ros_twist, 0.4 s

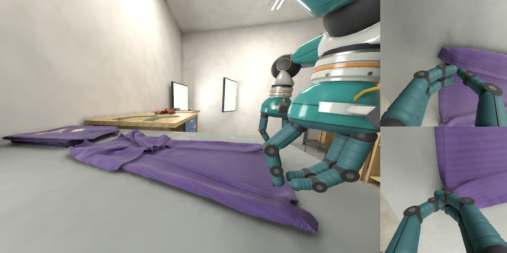R 412 -466 41, 6 6 -100, 75 66 8, 0, tips 0 2 137, 12 -10 141, -12 -9 142. L 249 -279 47, 10 6 -99, 76 64 11, 3, tips 0 35 145, 12 15 136, -12 15 136. Base. Head -28 10. Camera 178 -44 168, 87 -46 -17, -47 -88 0

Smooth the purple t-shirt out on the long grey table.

right_twist: {linear: {x: 0.000, y: 0.000, z: 0.000}, angular: {x: 0.00, y: 0.00, z: 0.00}}
right_gripper: {position: 0.000}
right_thumb: {thumb_x: 0.000, thumb_y: 0.001, thumb_z: 0.001}
right_index: {index_x: 0.000, index_y: -0.004, index_z: -0.001}
right_middle: {middle_x: 0.000, middle_y: 0.000, middle_z: -0.003}
left_twist: {linear: {x: 0.000, y: 0.000, z: 0.000}, angular: {x: 0.00, y: 0.00, z: 0.00}}
left_gripper: {position: 0.031}
left_thumb: {thumb_x: 0.000, thumb_y: -0.040, thumb_z: 0.003}
left_index: {index_x: 0.000, index_y: 0.000, index_z: 0.000}
left_middle: {middle_x: 0.000, middle_y: 0.003, middle_z: 0.001}
cmd_vel: {linear: {x: 0.000, y: 0.000}, angular: {z: 0.000}}
head: {pan: 0.00, tilt: 0.00}
